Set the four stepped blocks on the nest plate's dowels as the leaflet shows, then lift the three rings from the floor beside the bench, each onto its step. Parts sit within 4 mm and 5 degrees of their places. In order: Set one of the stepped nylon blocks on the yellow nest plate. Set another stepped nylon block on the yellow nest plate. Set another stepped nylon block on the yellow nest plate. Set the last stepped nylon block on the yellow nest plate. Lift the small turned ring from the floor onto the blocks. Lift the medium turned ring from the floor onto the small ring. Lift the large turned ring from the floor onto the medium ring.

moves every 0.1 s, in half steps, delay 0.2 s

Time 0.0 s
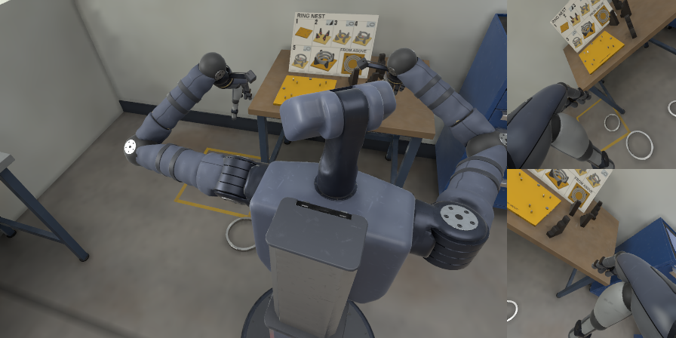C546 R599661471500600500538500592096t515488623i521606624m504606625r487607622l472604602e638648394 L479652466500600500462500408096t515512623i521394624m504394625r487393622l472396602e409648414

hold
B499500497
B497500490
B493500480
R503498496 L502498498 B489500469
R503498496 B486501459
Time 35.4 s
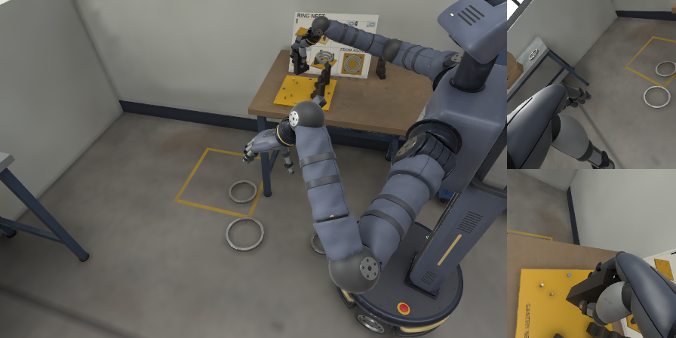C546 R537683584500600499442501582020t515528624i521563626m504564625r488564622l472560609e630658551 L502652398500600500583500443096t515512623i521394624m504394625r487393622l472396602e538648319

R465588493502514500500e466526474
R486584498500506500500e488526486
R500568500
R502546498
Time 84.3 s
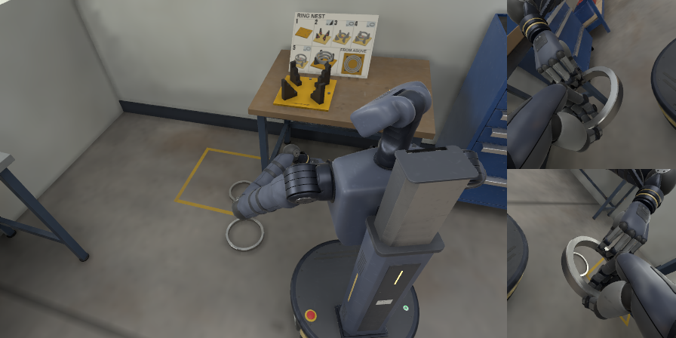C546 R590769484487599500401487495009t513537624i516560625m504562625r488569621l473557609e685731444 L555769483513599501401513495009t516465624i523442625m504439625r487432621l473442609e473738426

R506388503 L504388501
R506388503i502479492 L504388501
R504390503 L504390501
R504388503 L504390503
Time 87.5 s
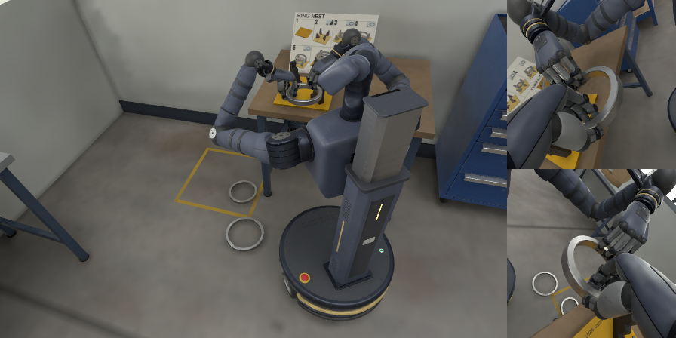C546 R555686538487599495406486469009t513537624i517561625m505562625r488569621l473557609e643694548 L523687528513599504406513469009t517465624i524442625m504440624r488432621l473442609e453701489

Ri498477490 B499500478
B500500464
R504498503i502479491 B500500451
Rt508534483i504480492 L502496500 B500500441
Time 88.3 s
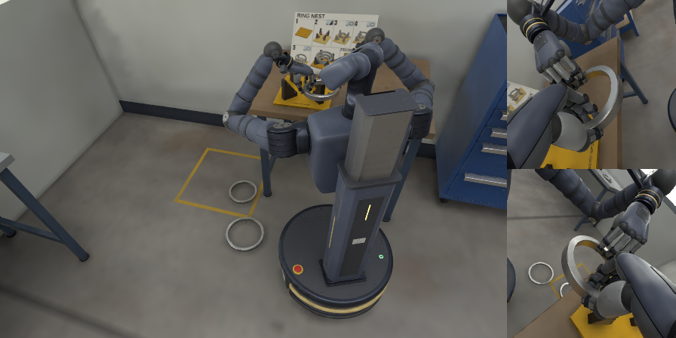C546 R578686540486599498401486490009t515537624i519561626m505562625r489569621l473557609e662695534 L544686537513599501401513491009t517465624i524442625m504440624r488432621l473442609e465701513

Rt503534483i493475488 B500500432
Ri500478491 B500500439
Ri503480492 B500500449
Ri500478491 B500500461
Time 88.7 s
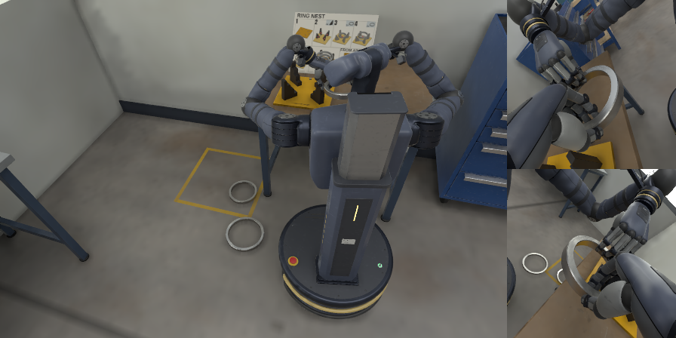C546 R600686536486599502402486512009t516537624i519561626m505562625r488569622l473557609e681695512 L566687541513599499402513512009t517465624i524442625m504439624r488432621l473442609e484701534

R498496500 B500500474
L496496499 B500500488
L494496499
R498496500 Lt502468485i495522489
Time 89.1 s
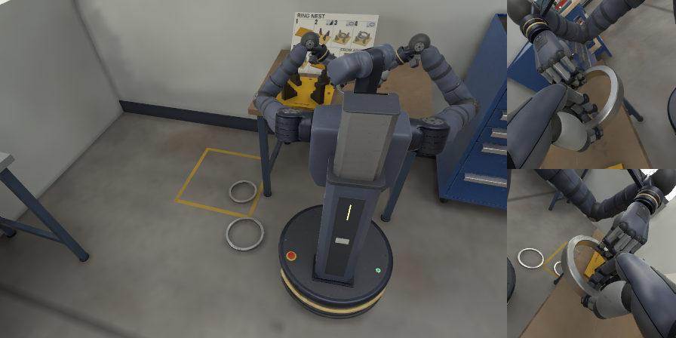C546 R610686532486599503403486522009t516537624i518561626m505562625r488569622l473557609e689695497 L576687541513599497403513522009t517465624i524442625m504440624r488432621l473442609e496701544

hold
hold
R490496513502500500500 L490496513502500500500
R475496529504500501500 L475496531504500499500
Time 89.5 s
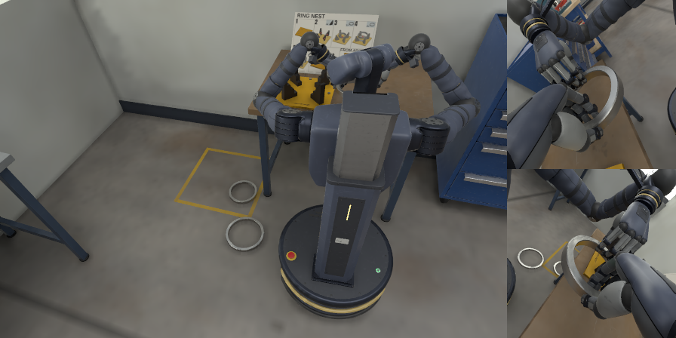C546 R610686532487599503403486522009t516537624i517561626m505562625r488569622l473557609e690695497 L576687541513599497403513523009t517465624i524442625m504440624r488432621l473442609e497701544

R460496550504502499500 L460496550
R449494565504502499500t504533484 L449496565504500499500
R444494574504502499500 L442496576504500499500
R439496580506502499500 L439496582504500499500e455480487
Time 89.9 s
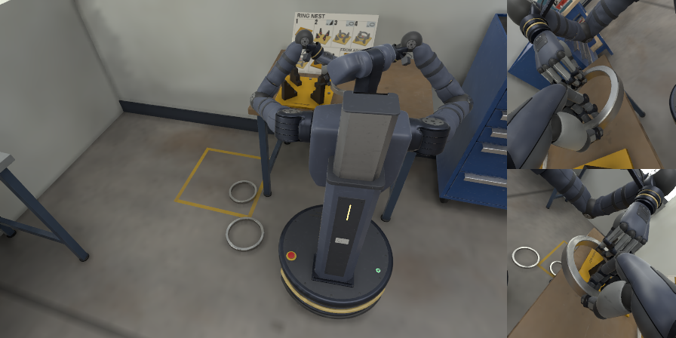C546 R603686540487599505403486521009t516537624i517560626m505562625r488569621l473557609e685694502 L570686549513599499404513523009t517465624i524442625m504440624r488432621l473442609e493701543

R437496581504502501500 L436496583e459472490
R436496583 L436494583502502500500e476472496
R438496584 L438496584e478468497
R438496584502504500500 L438496584e484464500
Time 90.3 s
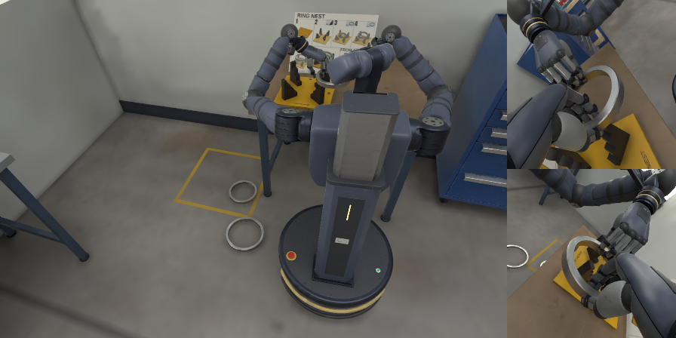C546 R590686558488599507403487522009t516537624i517561626m505562625r488569621l473557609e671690513 L557687567514599502404513524009t516465624i524442625m504440624r488432621l473442609e485698541

R437496581t503533484 L437496581e490458502
R439502582 L439502582e499460506
R444522576 L444522576e507476507
R451544565e441492513 L451544565e509492505
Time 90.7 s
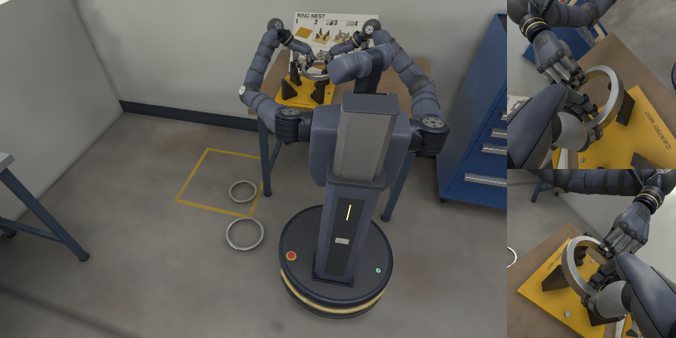C546 R576687577488599507403487523009t515537624i517561626m505562625r488568621l473557609e655684521 L543687586514599501404513524009t516465624i524442625m504440624r488432621l473442609e482690541

R469562542e473506504 L469562542502502500500e502514498
R487568520e498526500 L487568518e497528493
R499556504e507534497 L497556504e493530491
R502536498e509526495 L500536498e491518493
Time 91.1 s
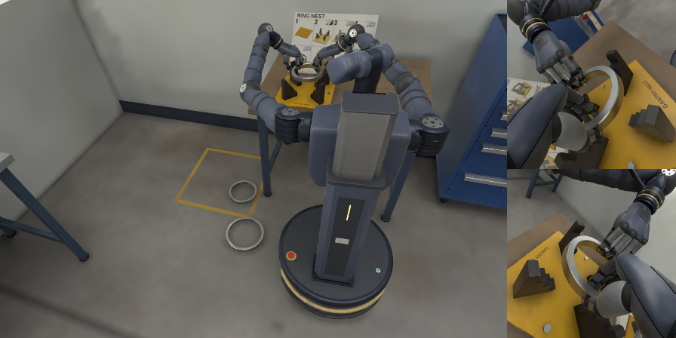C546 R567699589489599507403487523009t515537624i517561626m505562625r488568621l473557609e641682525 L534699598514599501404513525009t516465624i524442625m504440624r488432621l473442609e484689542

R500514498e505514497 L501514496
R500500498e504502499 L501500496
hold
Rt502533484i503477490
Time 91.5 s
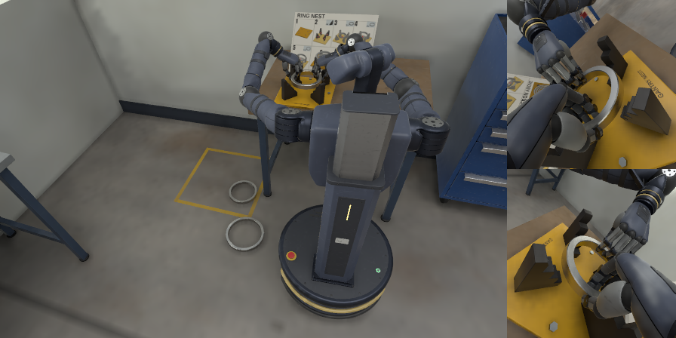C546 R567706590488599507404487523009t515537624i517560626m505562625r488568621l473557609e642687524 L534707599514599502404513525009t516466624i524442625m504440624r488432621l473442609e482693540

hold
hold
L501492496
R503492496 L501492494
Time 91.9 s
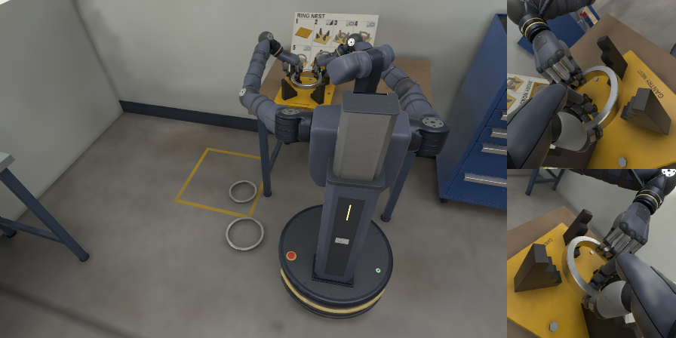C546 R567706590488599507404487523009t514537624i516560625m505562625r488568621l473557609e642687524 L534707599514599502404513525009t516466624i524442625m504440624r488432621l473442609e482693540

hold
hold
hold
hold
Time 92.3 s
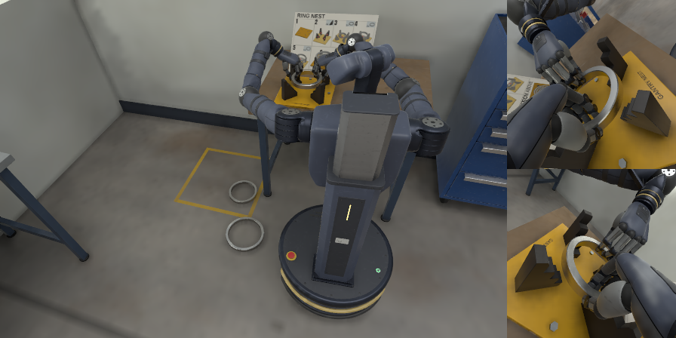C546 R567706589488599507404487523009t514537624i516560625m505562625r488568621l473557609e643687524 L534706598514599502404513525009t516465624i524442625m504440624r488432621l473442609e482693540

R500500498 L500498498
R500504498 L500504498
R500506498 L498506498
R500506500 L498506498
R500506498i504476489 L500504498
R500506498 L500504498
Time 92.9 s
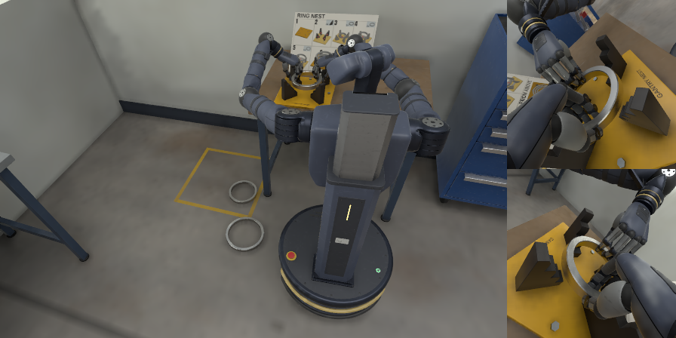C546 R567707589488599507404487523009t514537624i516560625m505562625r488568621l473557609e643688524 L534708599514599502404513525009t516465624i524442625m504440624r488432621l473442609e482694540

R500506498 L500504498
R500504498 L500504498
R500504498 L500506498
R500504498 L500506498
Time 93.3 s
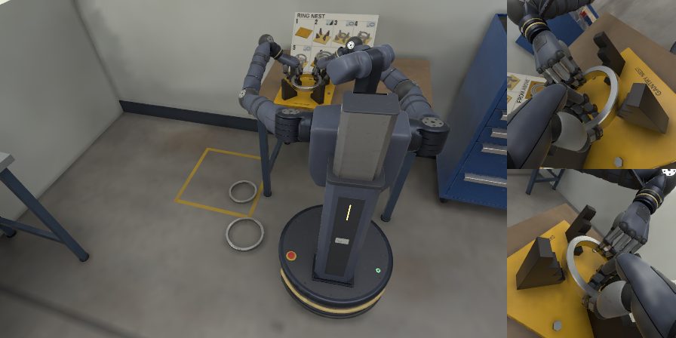C546 R567710590488599507404487523009t514537624i517560625m505562625r488568621l473557609e643690524 L534710599514599502404513525009t516466624i524442625m504440624r488432621l473442609e481695540

R500506498 L500504498
R500506498 L501504496
R500504498 L501504496
R500504498 L500504498
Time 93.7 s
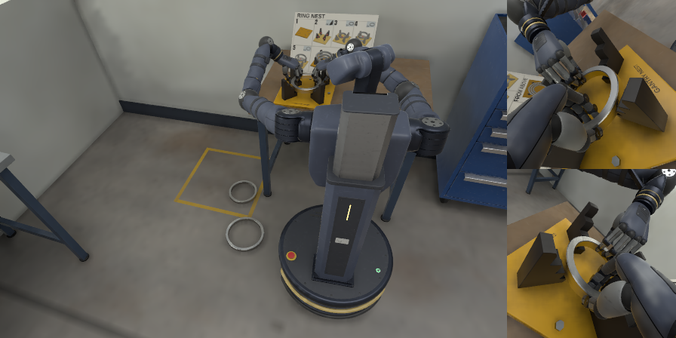C546 R567712590488599507404487523009t514537624i517560625m505562625r488568621l473557609e643691524 L534712599514599502404513525009t516466624i524442625m504440624r488433621l473442609e481696539

R500506498 L500504498t502467484m501509496r501504499
R500506498 L500506498
R500504498 L500504498
L501502496
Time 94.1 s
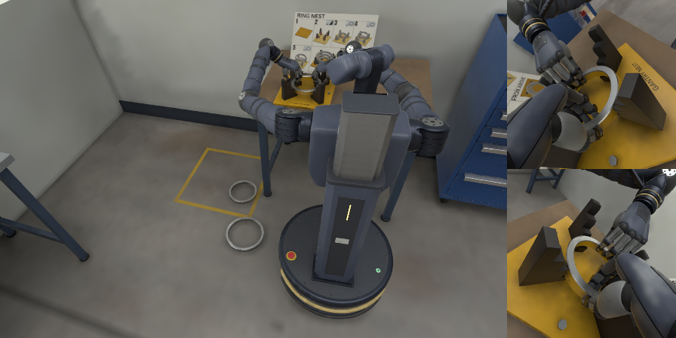C546 R567714590488599507404487523009t514537624i517560625m505562625r488568621l473557609e643692523 L534714599514599502404513525009t516466624i524442625m505440624r488433621l473442609e481698539

Rt502533484m499491496r499497500 Lm499508497
hold
hold
R500500500t501518493i503486495m501495498r500498499 L500502498t501483494i497512495m500504498r500502500
R500498500t501500500i501500500m501500500r501500500 L500500498t501500500i500501500m501500500r500499500
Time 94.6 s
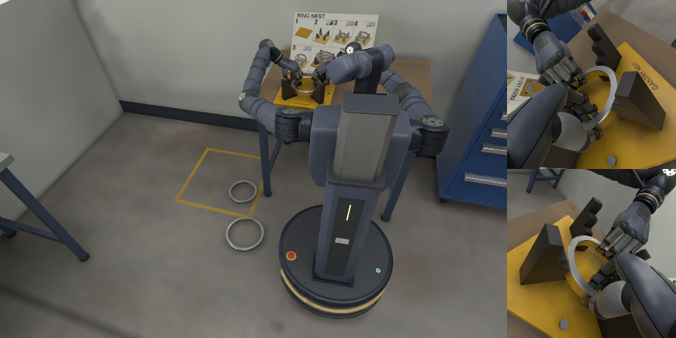C546 R567715589488599508404487523009t514537624i516560625m503562625r487568622l473557609e643693523 L534715599514599502404513525009t516466624i524442625m505440624r489433621l473442609e481698539

R500484500t500499500i499501500m501502500r501502500l500502500 L500486498498500500500t500501500i500499500m501499500r500498500l500498500
R502466498t500498500i499503500m500503500r500503500l500503500 L500468498t500502500i501497500m501497500r500497500l500497500
R503438496t500497500i499503500m500504500r500504500l500505500 L500440498498500500500t500503500i501497500m500496500r500496500l500495500
R505422493498502500500t500491499i500508500m500508500r500508500l500509500 L505420495t500508499i500492500m500492500r500492500l500492500
R517416480t501486500i501511500m500510500r500511500l500511501 L513414480t499512500i499488501m499488501r499489500l499485500
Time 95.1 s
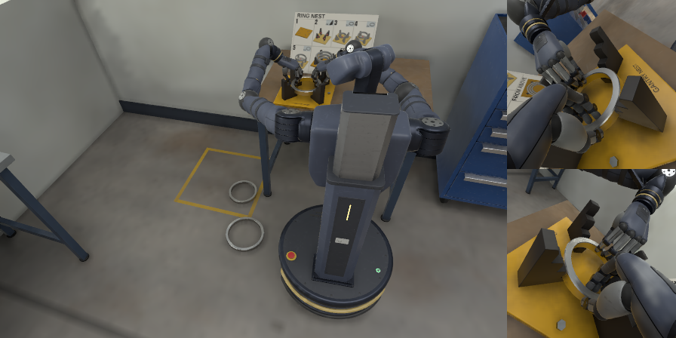C546 R567713590488599508404486523013t514534625i517562626m504563625r488569622l473558609e643691524 L534713598514599501404513525014t516468625i524440625m506439625r489432621l473442609e481697539

R530418464i503509500r500507500l500512501e537464496 L524418463i498489501m499492501r499493500l500487500e497470504
R545432444498498502500m500503500r500501500l500509500e561478487 L537434445498500502500i497493500r499499500l500491500e492482499
R557452430i503501500r500496500 L545452432m499499500r499504500e492498497
R567472423i502500500r500494500 L550472425498500500500r499505500e487510492
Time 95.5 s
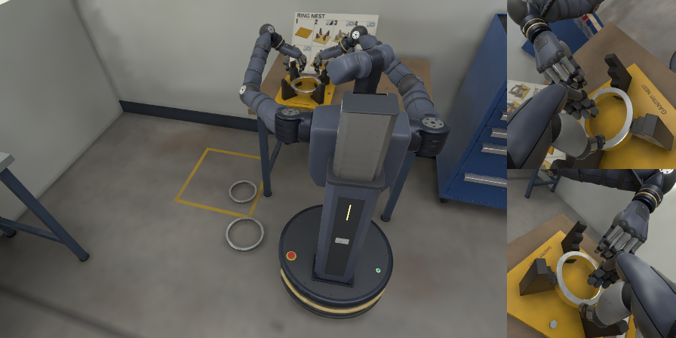C546 R570697587488599507404487524032t515524625i517571625m504573625r488579622l473569609e646683524 L536697595514599501404513525032t516477624i524431626m505429625r489422621l472429609e483689541

R567486419 L553486421
R567496417 L553494419496498499500
R567500417496498499500 L553498419
R569500418 L553500419
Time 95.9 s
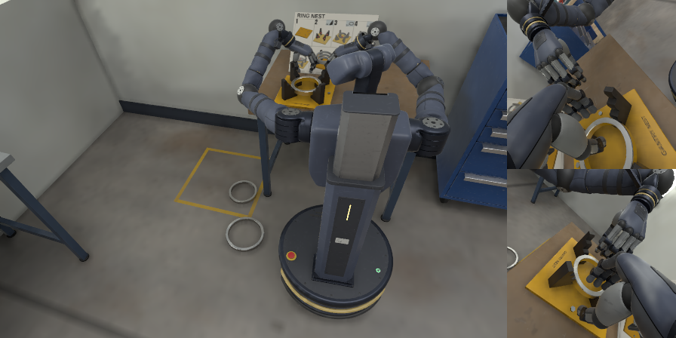C546 R584687569487599507404486524039t515520625i521574626m504574625r488575622l473576609e664684518 L548687578513599500404513525039t515481625i521426625m504426625r487425621l473424609e480691540

R569502418496498501500 L553500419
R567502417 L555500419496500499500
R567502419 L553500421496498499500
R562502427496498499500 L548500426
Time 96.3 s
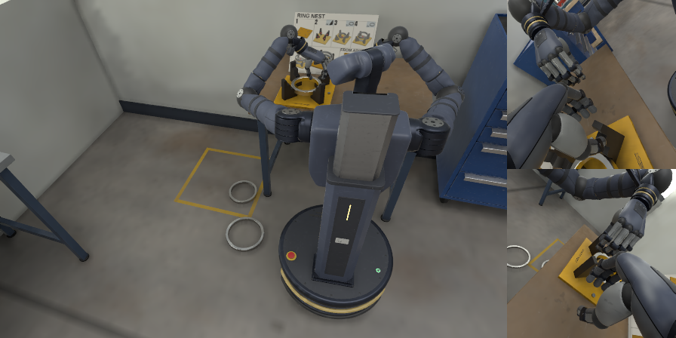C546 R599687551487599505404486523039t515520625i521574626m504574625r488574622l473576609e680689507 L559687560513599499404513524040t515481625i521426625m504426625r487426621l473424609e480693539

R553502435 L542500436
R540500452 L531500454
R527500468 L521500469
R513500484 L508500485
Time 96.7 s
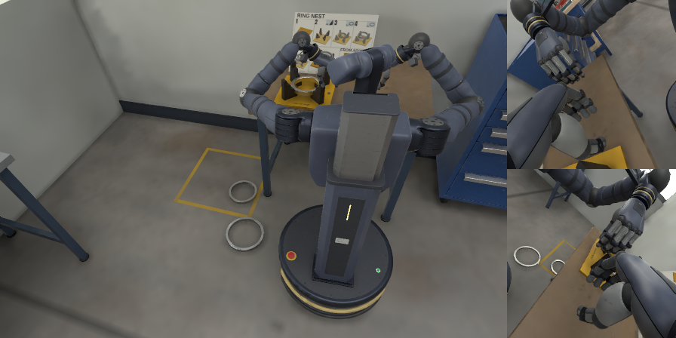C546 R612687535486599504404486523039t515520625i521574626m504574625r488574622l473576609e692692495 L570687544513599498403513522040t515481625i521426625m504426625r487426621l473424609e483694541

hold
hold
L500500500
hold
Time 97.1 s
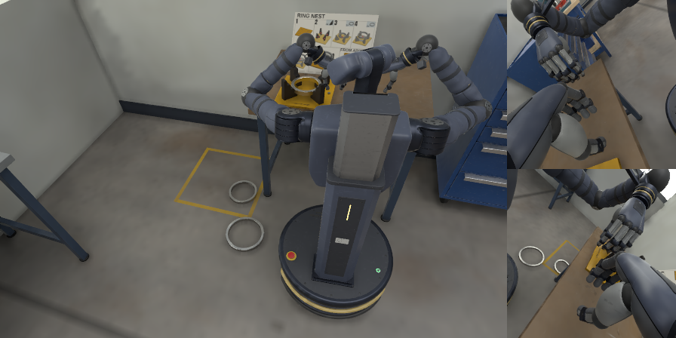C546 R616687530487599504404486522039t515520625i521574626m504574625r488574622l473576609e695692490 L573687540513599498404513523040t515481625i521426625m504426625r487426621l473424609e484694541

R500500500
R500502502 L500500502
L500502502
hold
hold
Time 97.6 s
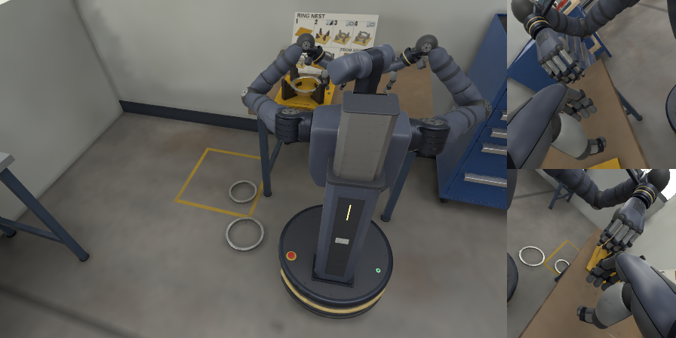C546 R616687530487599503404486522039t515520625i521574626m504574625r488574622l473576609e695693491 L573687540513599497404514523040t515481625i521426625m504426625r487426621l473424609e484694541

hold
B499500498
B496500492
B492500484
L500498498 B487500475
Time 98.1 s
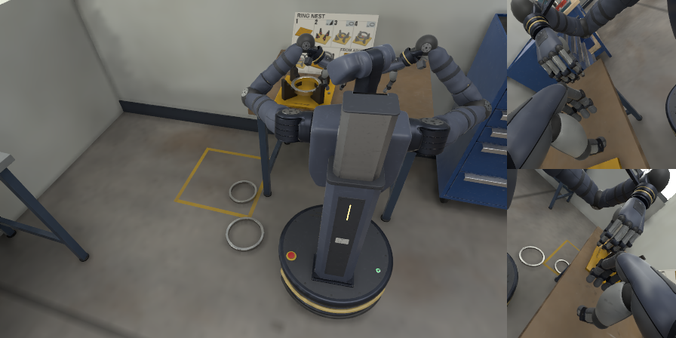C546 R616687530487599503404486523039t515520625i521574626m504574625r488574622l473576609e695693490 L573688540513599497404514523040t515481625i521426625m504426625r487426621l473424609e485694541

B483501467
B479501459
R502500498 L502498498 B476501453
B472501447
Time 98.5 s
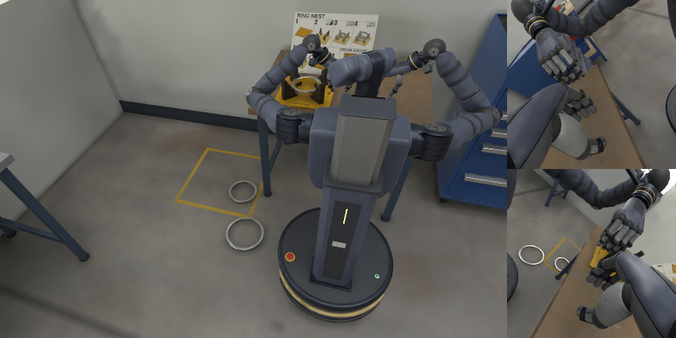C546 R621687522487599504405486529039t515520625i521574626m504574625r488574622l473576609e697693476 L578688535513599496405514529040t515481625i521426625m504426625r487426621l473424609e491694542

B469502440
L500500498 B466502434
B463502431
R498500498 B461503427
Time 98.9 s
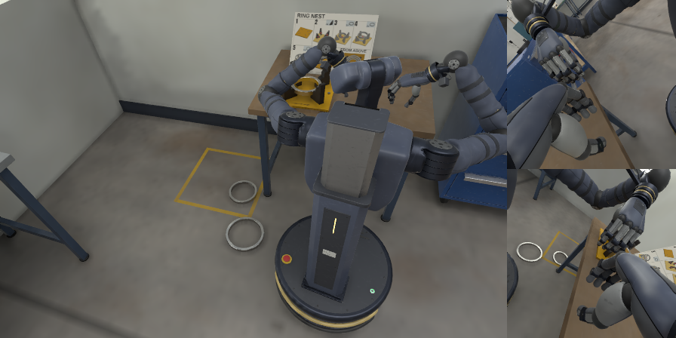C546 R629687505488599506410486542039t515520625i521574626m504574625r488574622l473576609e698693444 L589688523512599495410514542040t515481625i521426625m504426625r487426621l473424609e505694542

B460503422
B458503421
B457503420
R498498500 B457503418
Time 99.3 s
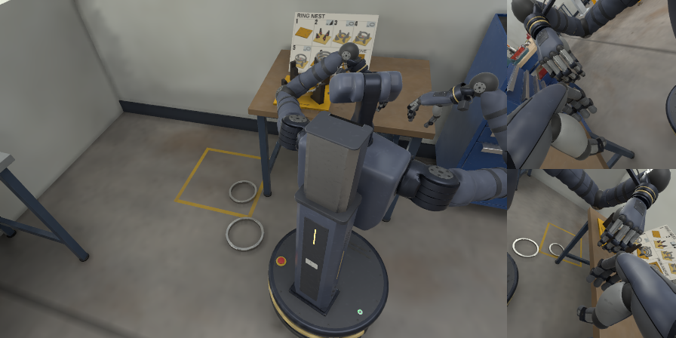C546 R637687470489599509423486563039t515520625i521574626m504574625r488574622l473576609e691693399 L603688499511599492424514563040t515481625i521426625m504426625r487426621l473424609e524694539

B458504418
B458504420
B459503423
B460503427
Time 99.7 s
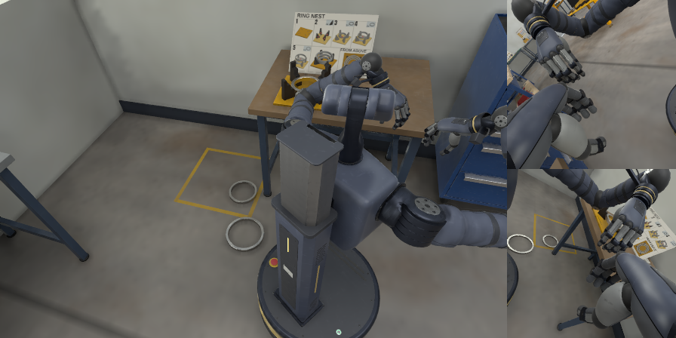C546 R637687440492599511439486578039t515520625i521574626m504574625r488574622l473576609e671693353 L610688475509599490439513578040t515481625i521426625m504426625r487426621l473424609e544694529

B462503428
B465503432
B467503438
B470502445
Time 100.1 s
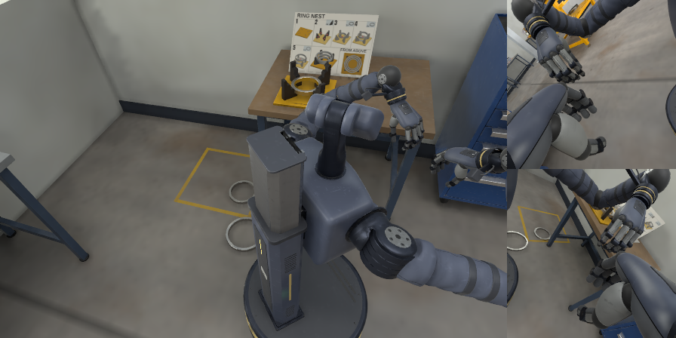C546 R628687404495599513461486591039t515520625i521574626m504574625r488574622l473576609e642693316 L611687445506599488462513591040t515481625i521426625m504426625r487426621l473424609e560694516

B474502452
B477502457
R502500502 B481501463
R500500502 B485501472
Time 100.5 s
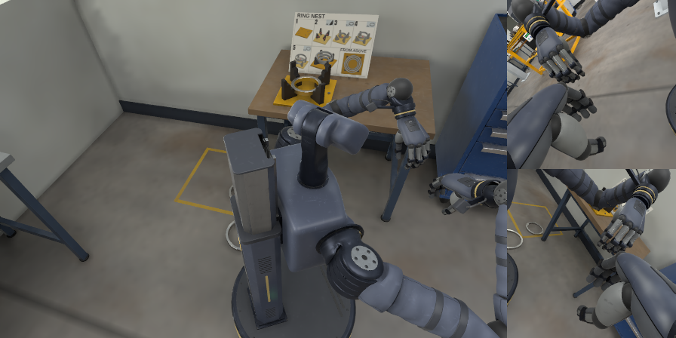C546 R616687381497599514478486597039t515520625i521574626m504574625r488574622l473576609e615693292 L607687425504599487478513597040t515481625i521426625m504426625r487426621l473424609e570694505

L499500504 B489501479
B493501486
R502500502
B497501495
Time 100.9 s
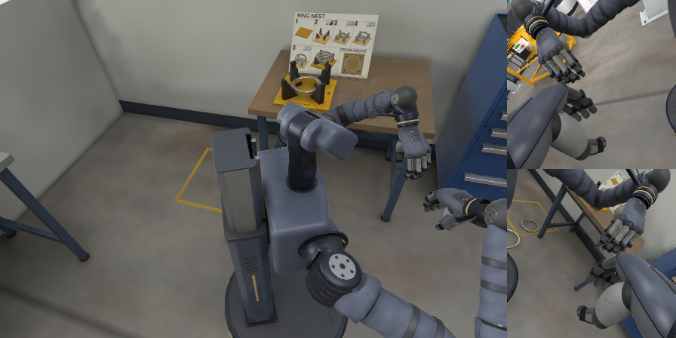C546 R609687371498599514487486598039t515520625i521574626m504574625r488574622l473576609e600693283 L603687415502599487487513598040t515481625i521426625m504426625r487426621l473424609e573694498

B493501490
B487501485
L496498497500500500500 B481501481
B475501478
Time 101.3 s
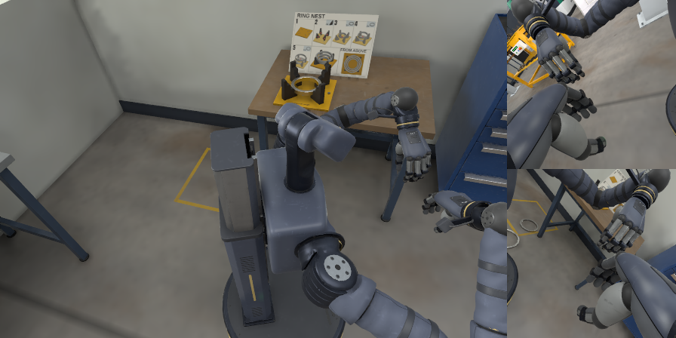C546 R607687369498599514489486598039t515520625i521574626m504574625r488574622l473576609e596693281 L602688413502599486489514598040t515481625i521426625m504426625r487426621l473424609e574694496

R498500500 B470501475
B466501471
B461502465
R498498498 B456502460
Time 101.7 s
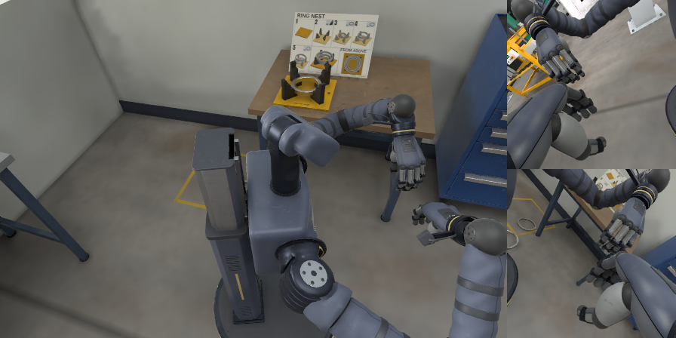C546 R596687360500599514497486599039t515520625i521574626m504574625r488574622l473576609e577693273 L594688404500599486497514599040t515481625i521426625m504426625r487426621l473424609e572694490

Re497494495 B452502457
L498498500 B448502452
B445503447
B441503443
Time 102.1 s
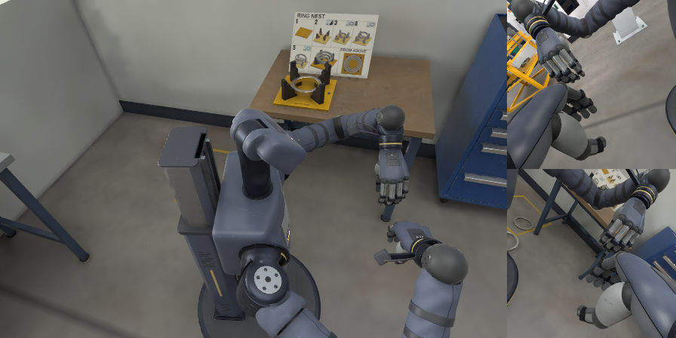C546 R573687348501599514510486599039t515520625i521574626m504574625r488574622l473576609e544692263 L577688392499599486510514599040t515481625i521426625m504426625r487426621l473424609e567694480

R498500500 B438503441
B435504438
B433504434
B431504433
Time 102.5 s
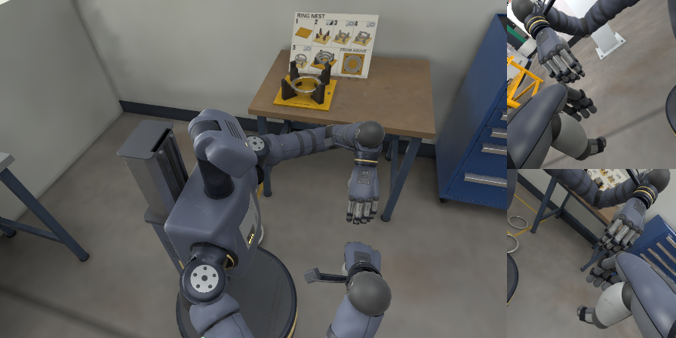C546 R545687337503599513525486596039t515520625i521574626m504574625r488574622l473576609e496692258 L556688380497599487525514596040t515481625i521426625m504426625r487426621l473424609e558694466

B429504431
B428505429
B427505428
L498500500 B427505428
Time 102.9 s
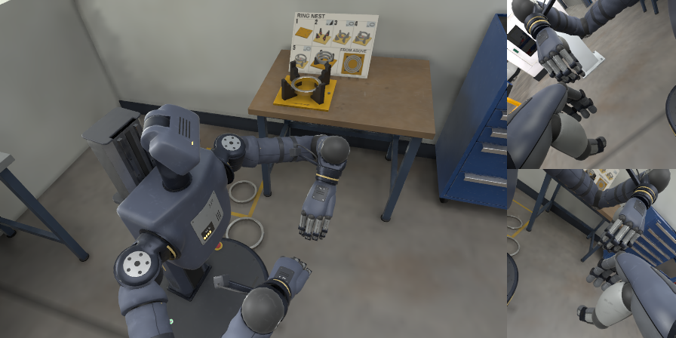C546 R500687329507599512546486587039t515520625i521574626m504574625r488574622l473576609e440692262 L521688368494599488547514587040t515481625i521426625m504426625r487426621l473424609e544694453

B427505428
B427505428
B428505430
B429505431
